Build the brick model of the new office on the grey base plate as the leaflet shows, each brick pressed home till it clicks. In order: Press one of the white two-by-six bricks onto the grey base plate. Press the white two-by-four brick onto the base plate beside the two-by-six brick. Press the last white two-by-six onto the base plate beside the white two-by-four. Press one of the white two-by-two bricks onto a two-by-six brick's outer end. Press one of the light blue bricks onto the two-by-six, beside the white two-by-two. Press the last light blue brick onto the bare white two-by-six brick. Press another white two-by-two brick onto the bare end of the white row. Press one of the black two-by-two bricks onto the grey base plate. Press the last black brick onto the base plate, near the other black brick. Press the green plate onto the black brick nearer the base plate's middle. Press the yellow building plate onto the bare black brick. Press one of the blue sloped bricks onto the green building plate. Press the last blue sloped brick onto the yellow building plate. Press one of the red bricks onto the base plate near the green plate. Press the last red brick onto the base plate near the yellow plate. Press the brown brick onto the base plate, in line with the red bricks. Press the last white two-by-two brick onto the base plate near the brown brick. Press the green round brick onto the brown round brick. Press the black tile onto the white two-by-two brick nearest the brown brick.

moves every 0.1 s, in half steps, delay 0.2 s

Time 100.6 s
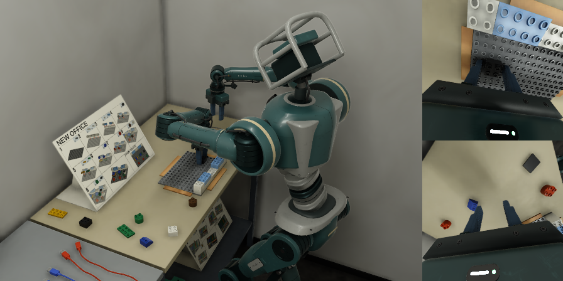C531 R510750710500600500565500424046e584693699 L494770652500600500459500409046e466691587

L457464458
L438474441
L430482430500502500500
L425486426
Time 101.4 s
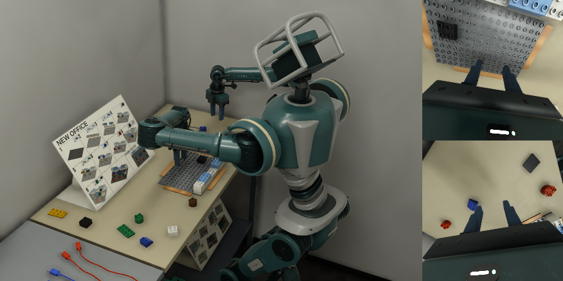C531 R510750710500600500565500424046e584693699 L469760628501600500457500410046e454684557

L423496425500502500500e497494420
L423500425498502499500
L425498426498502499500
L424498424
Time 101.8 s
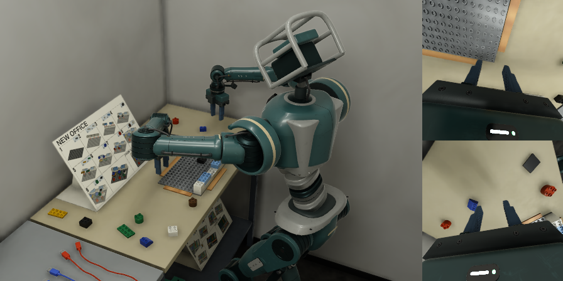C531 R510750710500600500565500424046e584693699 L452759611500600500456500410046e453683539

L424500424500502500500
L421502425
L423502425499502502500
L423504425499502502500
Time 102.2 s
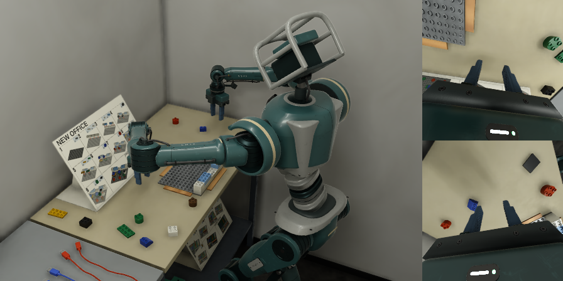C531 R510750710500600500565500424046e584693699 L435758595501600500455501411046e455684525

L424504424e510502467
L423504425500502500500e507500479
L423506425e507500483
L425510426499502502500
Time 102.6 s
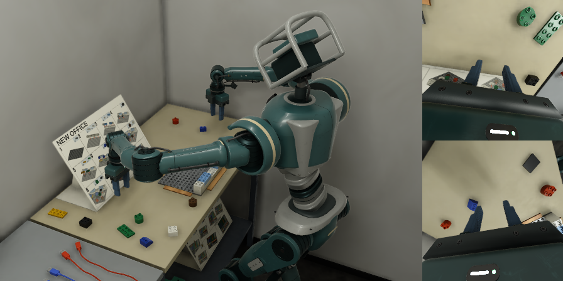C531 R510750710500600500565500424046e584693699 L417759578500600500453500412046e457685517

L425510426499502502500
L430514430500502500500
L436518437
L451522453499502502500
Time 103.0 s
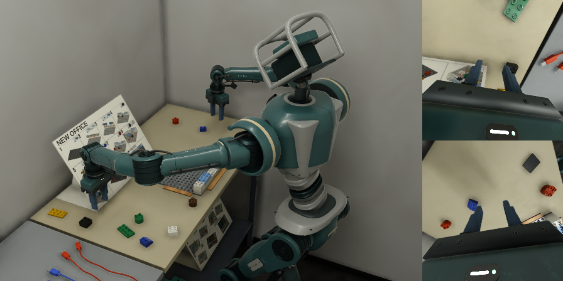C531 R510750710500600500565500424046e584693699 L401762562500600500452500412046e458687517

L471520472
L486512487
hold
hold
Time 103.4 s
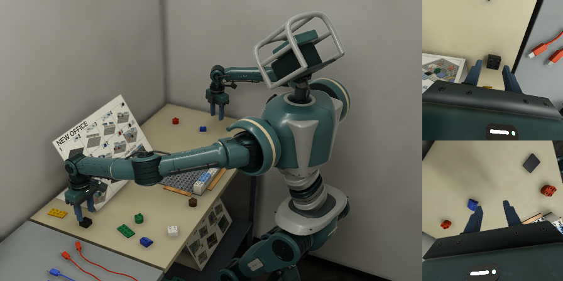C531 R510750710500600500565500424046e584693699 L393766555500600500451500413046e457689520

hold
L497518501500498500500
L497534503500496500500
L498536504
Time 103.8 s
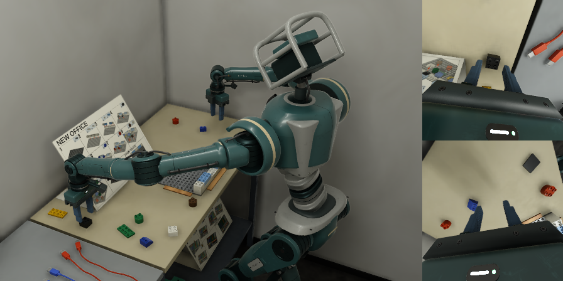C531 R510750710500600500565500424046e584693699 L393767555500600500452500412046e456690520

L498528499
L500516500
hold
hold
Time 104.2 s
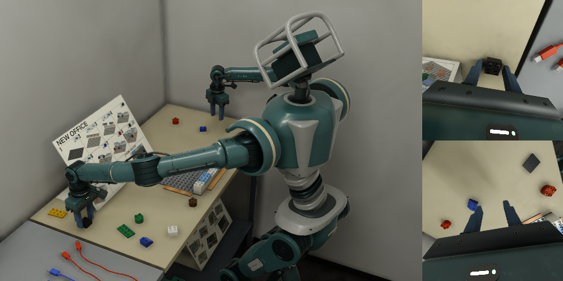C531 R510750710500600500565500424046e584693699 L393773555500600500453500412046e456693523

L500500500500500500460
L500500500498500499460
L500500500498500499460
L500500500500500500463
hold
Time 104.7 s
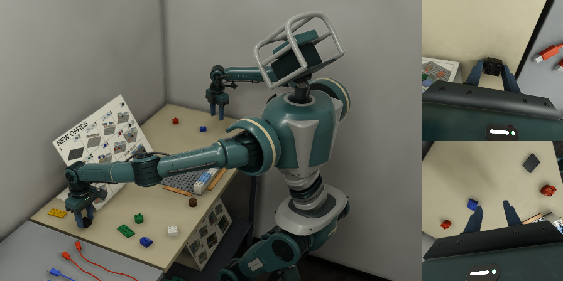C531 R510750710500600500565500424046e584693699 L393773555500600499453499412033e456693523

hold
hold
hold
L508482506
L520464515
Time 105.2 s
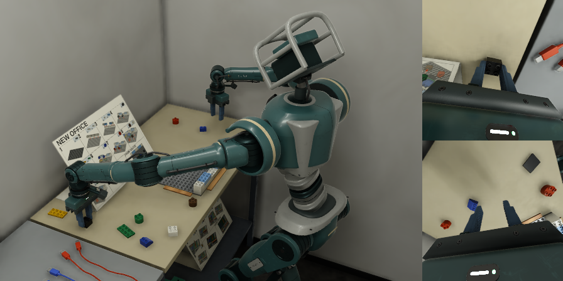C531 R510750710500600500565500424046e584693699 L393773555500600500453500412031e456693523

L541458535
L564466554501498498500
Re500500500 L577476564e507478479
L580482567500498500500
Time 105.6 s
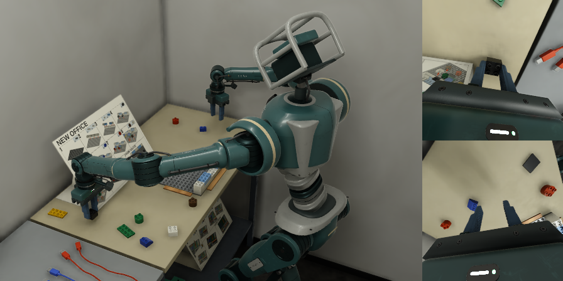C531 R510750710500600500565500424046e584693699 L402766562500600500453500412031e457688517

L580486567500498500500
L580490567501498498500
L581492570501498498500
L581494570
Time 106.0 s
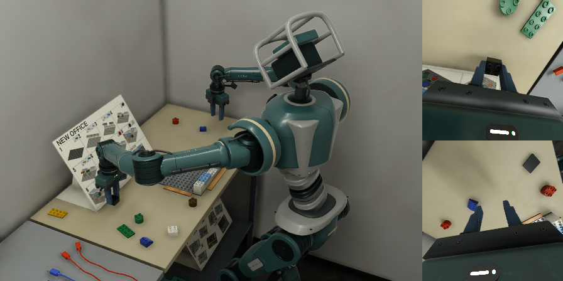C531 R510750710500600500565500424046e584693699 L420762577500600500455500411031e458686516

L581496570500498500500
Re500502500 L580498567e488490538
L582498568501498498500
L581498570
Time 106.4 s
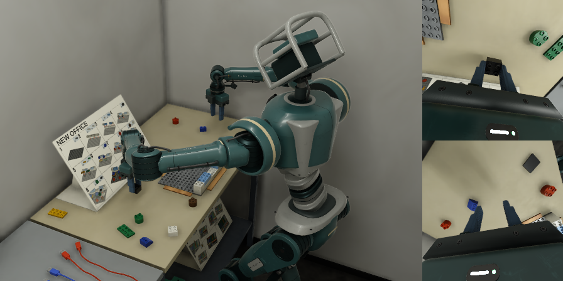C531 R510750710500600500565500424046e584693699 L438761592500600499456499410031e456685523

L580502567500498500500
L580504567
L580504567501498498500e493498571
L580506567501498498500e496498575
